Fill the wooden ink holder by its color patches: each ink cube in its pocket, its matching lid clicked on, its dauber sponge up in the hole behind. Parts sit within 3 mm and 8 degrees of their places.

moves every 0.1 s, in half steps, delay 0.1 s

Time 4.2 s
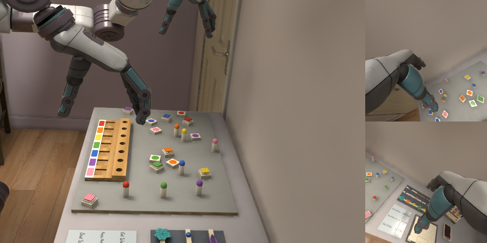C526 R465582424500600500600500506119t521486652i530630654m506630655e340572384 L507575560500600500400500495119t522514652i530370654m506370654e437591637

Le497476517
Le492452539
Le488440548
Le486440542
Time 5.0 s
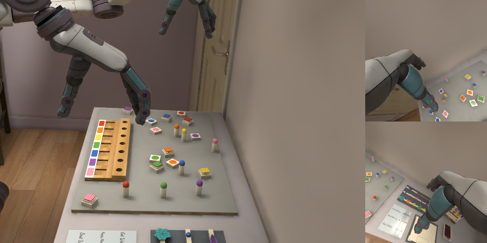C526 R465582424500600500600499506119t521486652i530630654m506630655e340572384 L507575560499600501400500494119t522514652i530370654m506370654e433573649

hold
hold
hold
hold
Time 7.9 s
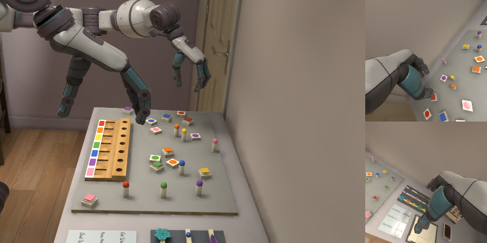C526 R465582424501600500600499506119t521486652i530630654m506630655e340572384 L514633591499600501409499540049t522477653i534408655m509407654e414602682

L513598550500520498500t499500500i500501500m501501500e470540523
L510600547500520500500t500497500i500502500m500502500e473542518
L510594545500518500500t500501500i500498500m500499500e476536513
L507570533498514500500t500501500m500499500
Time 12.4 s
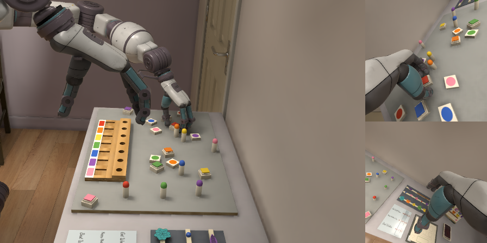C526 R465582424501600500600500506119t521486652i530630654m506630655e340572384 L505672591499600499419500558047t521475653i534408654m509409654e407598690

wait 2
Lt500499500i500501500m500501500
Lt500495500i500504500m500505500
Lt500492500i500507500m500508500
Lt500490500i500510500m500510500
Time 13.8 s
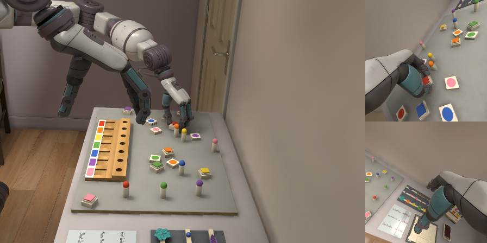C526 R465582424500600500600500506119t521486652i530630654m506630655e340572384 L504669591500600499419500559028t522466653i533417654m509418654e408597690

L438438497500526500500
L418446497498534500500
L409464497498538502500e463484537
L407484495500540502500e462492535
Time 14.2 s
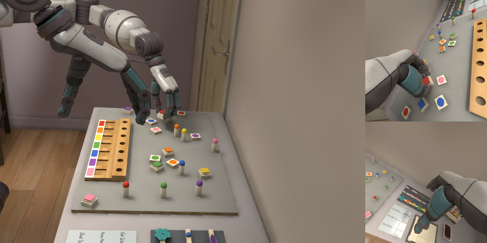C526 R465582424501600500600499506119t521486652i530630654m506630655e340572384 L491658590500600500432500573028t522467653i534418655m509419654e402592696

L407496493500540502500e467500527
L405502494500540502500e465504528
L405504496498540502500e468508523
L405508496498540502500e468508523
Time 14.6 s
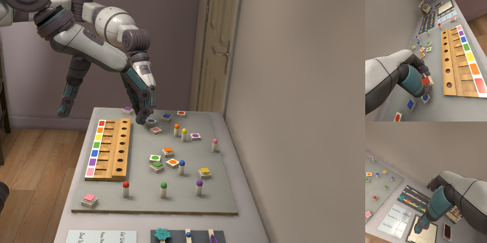C526 R465582424501600500600499506119t521486652i530630654m506630655e340572384 L471657589501600500456500590028t522467653i534418655m509419654e394591703

L405516496499540504500e473510518
L407528493501540504500e477518515
L415538494500536502500e482520510
L436534495500528502500e487518507
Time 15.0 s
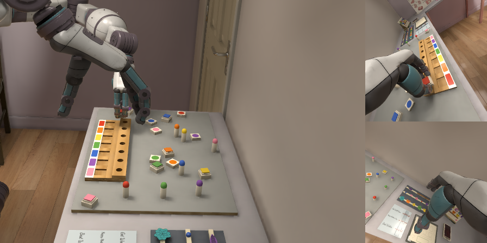C526 R465582424501600500600499506119t521486652i530630654m506630655e340572384 L451661588500600500483500599028t522467653i534418655m509419654e388594707

L459524499500518502500e493510504
L480512500
hold
L498502498498502502500
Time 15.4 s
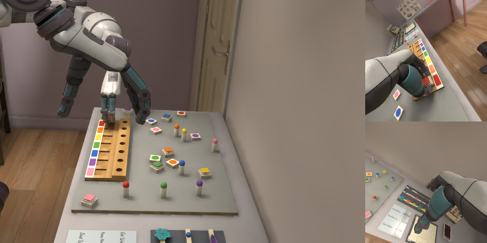C526 R465582424501600500600499506119t521486652i530630654m506630655e340572384 L444665588500600500494500600028t522467653i534418655m509419654e386596708

hold
L500500500500500500500
hold
hold
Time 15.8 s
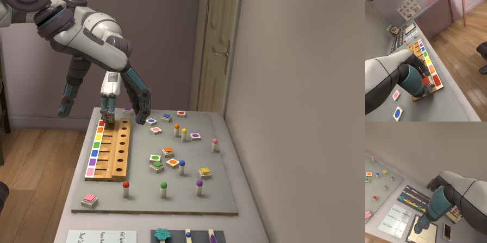C526 R465582424500600500600500506119t521486652i530630654m506630655e340572384 L444665588499600500494500600028t522467653i534418655m509419654e386596708

L505506497511504512500
L509512494517506523500
L509512494514506517500
L505510497
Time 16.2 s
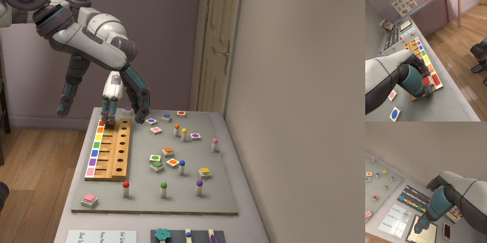C526 R465582424501600500600499506119t521486652i530630654m506630655e340571384 L444666587490599507497492600028t522467653i534418655m509419654e392596704

L502504500
L500502498500500498500
L498502500492500490500
L497506503486500483500
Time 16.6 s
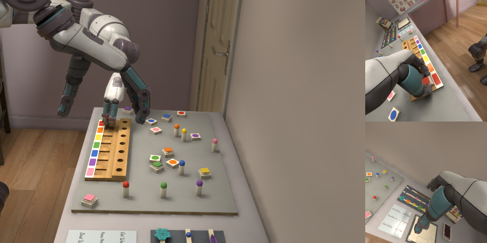C526 R465582424501600500600499506119t521486652i530630654m506630655e340572384 L445667587490599508498492600028t522467653i534418655m509419654e394596702

L495506505489500486500t500488497i499505499m500505499
L497504503495500495500
L500502502
hold
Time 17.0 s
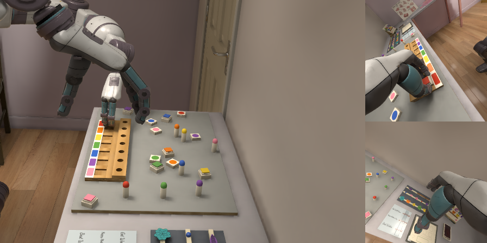C526 R465582424501600500600499506119t521486652i530630654m506630655e340572384 L444668587498600502498498600028t521466653i534418655m509418655e388598706

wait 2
L500500500t500491498i499504499m500504499
Lt500497500i500501500m500501500
Lt500501500i500499500m500499500
hold
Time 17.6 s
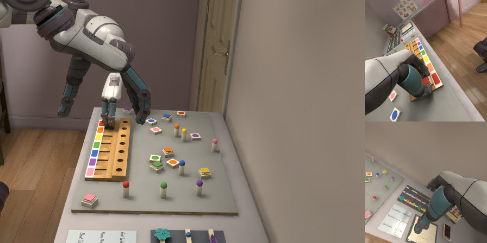C526 R465582424501600500600499506119t521486652i530630654m506630655e340572384 L444668587498600502498498600029t521467653i533418655m509418655e388598706

L500500500i500499500m500499500
Lt500501500i500499500m500499500
Lt500503500i500497500m500496500
L500496500t500505500i500495500m500493500
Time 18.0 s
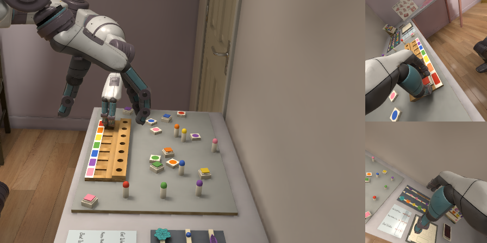C526 R465582424500600500600500506119t521486652i530630654m506630655e340572384 L444668587498600502498498600032t521468653i534416655m509417655e388598706

L503478497t500504500m500495500
L510460492500498500500t500502500m500498500e511478496
L533456473500494500500e531480481
L555466453500490500500e553484462
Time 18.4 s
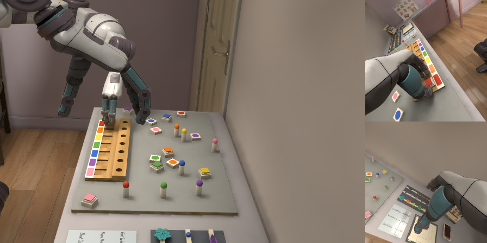C526 R465582424500600500600500506119t521486652i530630654m506630655e340572384 L445664587498600502497498600041t521473653i534411655m509411655e389596706

L575486439500486500500
L582502433500484500500
L585508431498484500500
L586508433500484498500e565502433
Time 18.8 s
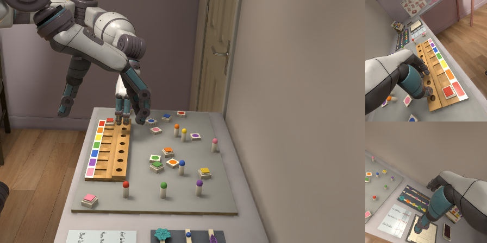C526 R465582424500600500600500506119t521486652i530630654m506630655e340571384 L459660575497600502488498599042t521473653i534411655m509411655e402595696

L584508433500484498500e561500432
L583506431500484498500e558500428
L583510431500484498500e556504425
L586510433499484496500e553502423
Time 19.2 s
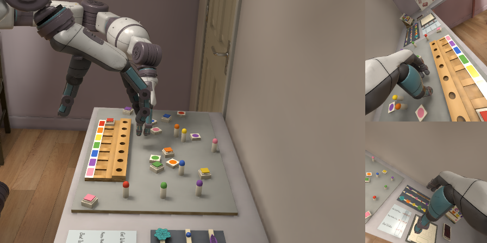C526 R465582424500600500600500506119t521486652i530630654m506630655e340571384 L477662561496600501477498597042t521473653i534411655m509411655e416596681

L582510435499484496500
L575510439500486498500
L555506453499490496500
L535506470500492492500
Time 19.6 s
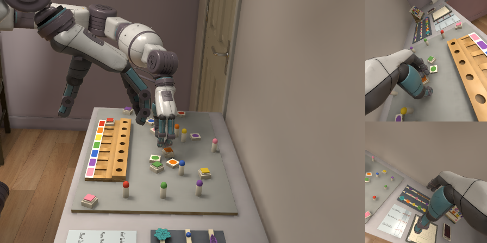C526 R465582424500600500600500506119t521486652i530630654m506630655e340571384 L494663547496600500466498594042t521473653i534411655m509411655e426597664

L518502488
hold
hold
hold
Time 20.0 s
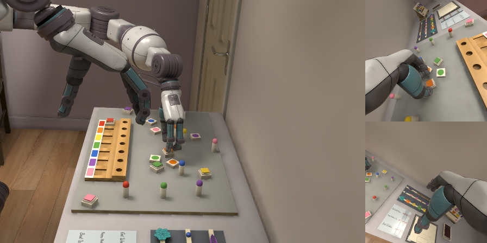C526 R465582424500600500600500506119t521486652i530630654m506630655e340572384 L499664542499600501463499593042t521473653i534411655m509411655e428597660

hold
hold
L498520500
L498536502498502498500e498516500
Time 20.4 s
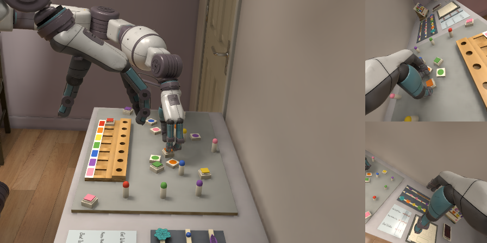C526 R465582424501600500600499506119t521486652i530630654m506630655e340572384 L499664543500600500463499593042t521473653i534411655m509411655e428597660

L500538502
L502524502
L500512498
hold
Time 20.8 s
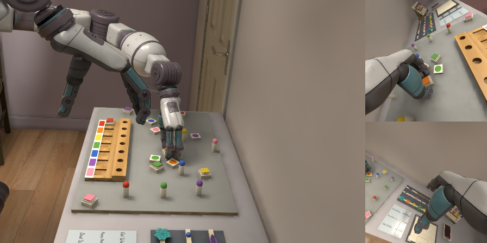C526 R465582424500600500600500506119t521486652i530630654m506630655e340572384 L499671543500600499464501593042t521473653i534411655m509411655e428600660

L500500500
hold
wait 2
Lt500495500i500505500m500504500
Lt500492500i500508500m500508500
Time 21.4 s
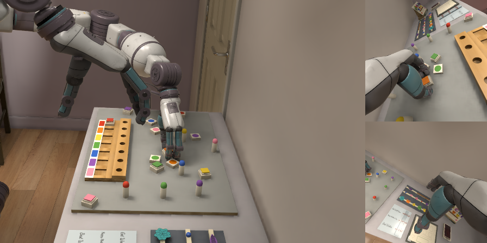C526 R465582424500600500600500506119t521486652i530630654m506630655e340572384 L499671543500600499464501593041t521473653i534411655m509411655e428601660

Lt500489500i500510500m500510500
Lt500495500m500506500
Lt500497499i500502499m500501499
Lt501492497i499503498m500503497
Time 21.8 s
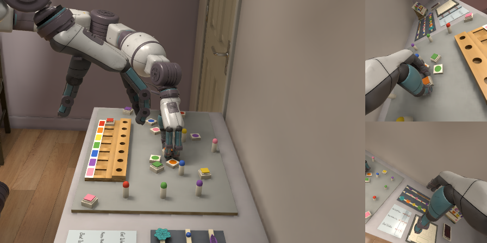C526 R465582424501600500600499506119t521486652i530630654m506630655e340572384 L499671543500600499464501593030t521468654i534419656m509418656e428600660

Lt501487496i499505498m500505497
Lt501487497i499506498
L498496500
L495488503
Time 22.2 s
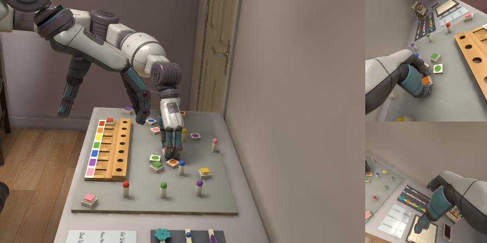C526 R465582424500600500600500506119t521486652i530630654m506630655e340572384 L499671543500600499464501593028t521467653i534419654m509418654e428601660

L476478513500504500500
L451470527500508500500
L429466540500512500500e468478562
L417464550500514500500e462476570
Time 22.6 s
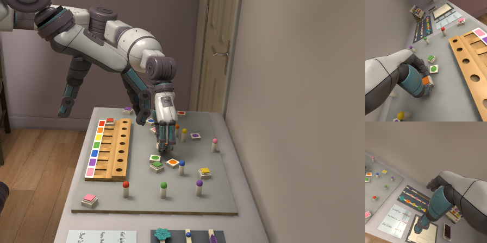C526 R465582424500600500600500506119t521486652i530630654m506630655e340572384 L492666547500600500467501594028t521467653i534419654m509418654e425599665

L411470554500516502500e454486573
L407482553500516502500e451494570
L407490551500516502500e451494566
L407498553500516502500e448494564
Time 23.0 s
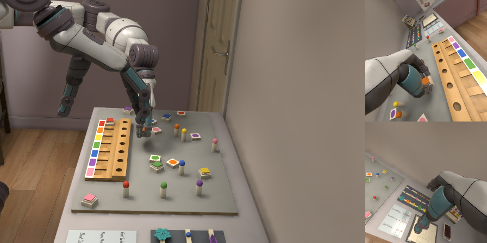C526 R465582424501600500600499506119t521486652i530630654m506630655e340572384 L473661558501600500478501597028t521467653i534419654m509418654e416595680

L409502552501516504500
L409502552501516504500
L414510549500514502500
L425522543500512502500e450508543
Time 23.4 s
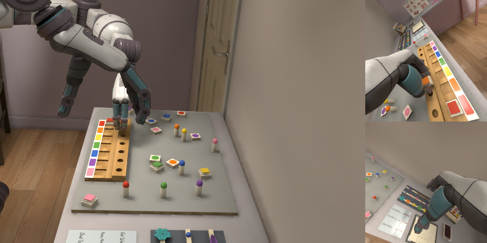C526 R465582424501600500600499506119t521486652i530630654m506630655e340572384 L454661569501600500489500599028t521467653i534419654m509418654e404595694

L447528530500510502500e467504527
L473524516
L489516506
L498508502
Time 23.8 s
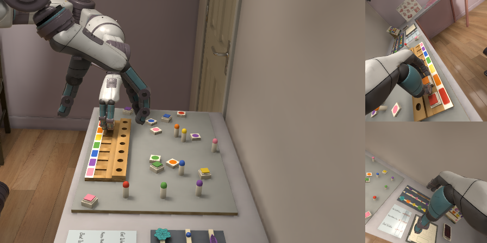C526 R465582424501600500600499506119t521486652i530630654m506630655e340572384 L445666574501600499494501600028t521467653i534419654m509418654e396596701

L500502500500500502500
hold
hold
L503502495511500512500
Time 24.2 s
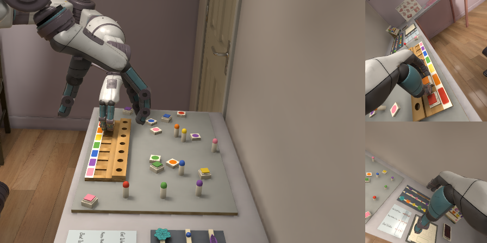C526 R465582424501600500600499506119t521486652i530630654m506630655e340572384 L445666574500600500494500600028t521467653i534419654m509418654e396597701

L507504492521498520500
L507506492515498515500t502487497
L503506497
L502504500
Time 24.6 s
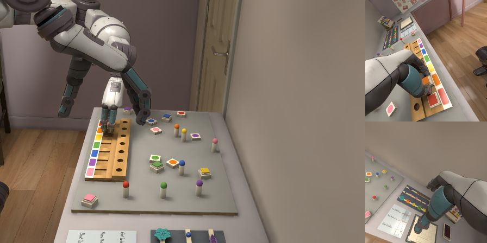C526 R465583424500600500600500506119t521486652i530630654m506630655e340571384 L445667574490599509494490599028t521467653i534419654m509418654e403595695

L502502498500500498500
L500504500492500490500
L497506503486500483500
L495504505489500486500
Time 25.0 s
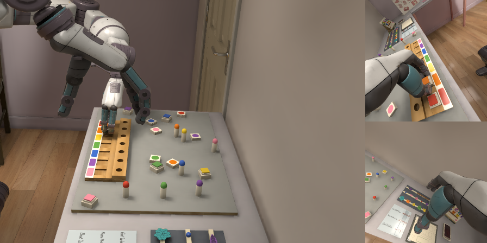C526 R465582424500600500600500506119t521486652i530630654m506630655e340572384 L445668573495600506493494600028t521467653i534419654m509418654e402596696

L495502503
hold
hold
hold
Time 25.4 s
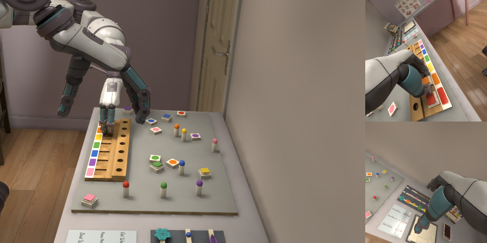C526 R465582424501600500600499506119t521486652i530630654m506630655e340572384 L445668574499600502493498600028t521467653i534418654m509418654e398598699

hold
L500500500t501490498i500505499m499504499
Lt500497500i500502500m500501500
L500500498t500501500i500499500m500499500
hold
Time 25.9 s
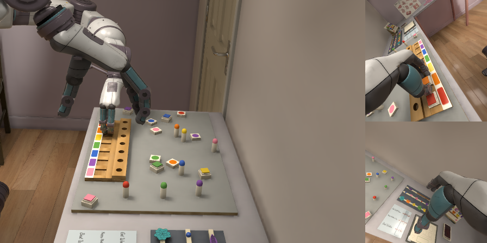C526 R465582424501600500600499506119t521486652i530630654m506630655e340572384 L445668574499600502493498600029t521467653i534418655m509418654e398598699

L500500498i500499500m500499500
Lt500501500i500499500m500499500
L502500498t500503500i500497500m500497500
L502498498t500505500i500495500m500496500
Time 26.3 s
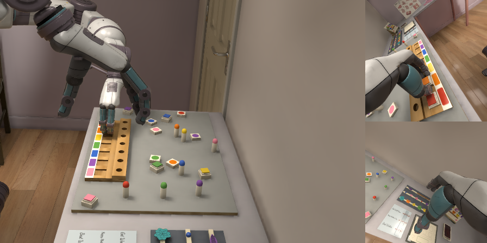C526 R465582424500600500600500506119t521486652i530630654m506630655e340572384 L445668573499600502493498600032t521469653i534417655m509416654e398598699

L500486500t500503500
L502470500
L516452488e514476491
L534444476500498500500e528470480
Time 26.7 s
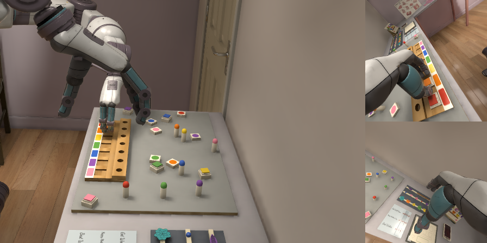C526 R465582424500600500600500506119t521486652i530630654m506630655e340572384 L445665573499600502493498600040t521473653i534412655m509412654e398597699

L559454459500496500500e548478457
L580472442500494500500e561492440
L591486436500494500500e567498429
L593496435500494500500e564498427
